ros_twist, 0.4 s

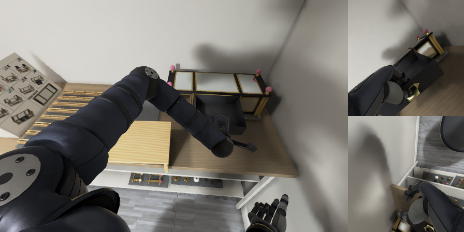R 399 -139 175, 99 -16 3, 0 -14 -99, 30, tips 15 24 124, 24 69 125, 6 69 125, -10 40 66, -21 39 59. L 615 124 118, 44 18 -88, -83 -30 -48, 1, tips 16 -37 124, 25 -54 125, 6 -50 125, -10 -43 56, -22 -42 51. Base. Head 34 46. Camera 118 45 672, 58 38 -72, 55 -83 0

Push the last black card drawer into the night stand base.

right_twist: {linear: {x: 0.000, y: 0.000, z: 0.000}, angular: {x: 0.00, y: 0.00, z: 0.00}}
right_gripper: {position: 0.030}
right_thumb: {thumb_x: 0.000, thumb_y: 0.000, thumb_z: 0.000}
right_index: {index_x: 0.000, index_y: 0.000, index_z: 0.000}
right_middle: {middle_x: 0.000, middle_y: 0.000, middle_z: 0.000}
right_ring: {ring_x: 0.000, ring_y: 0.000, ring_z: 0.000}
right_little: {little_x: 0.000, little_y: 0.000, little_z: 0.000}
left_twist: {linear: {x: 0.010, y: 0.008, z: 0.042}, angular: {x: -0.09, y: 0.18, z: 0.00}}
left_gripper: {position: 0.000}
left_thumb: {thumb_x: 0.000, thumb_y: 0.000, thumb_z: 0.000}
left_index: {index_x: 0.000, index_y: 0.000, index_z: 0.000}
left_middle: {middle_x: 0.000, middle_y: 0.000, middle_z: 0.000}
left_ring: {ring_x: 0.000, ring_y: 0.000, ring_z: 0.000}
left_little: {little_x: 0.000, little_y: 0.000, little_z: 0.000}
cmd_vel: {linear: {x: 0.000, y: 0.000}, angular: {z: 0.000}}
head: {pan: 0.00, tilt: 0.00}
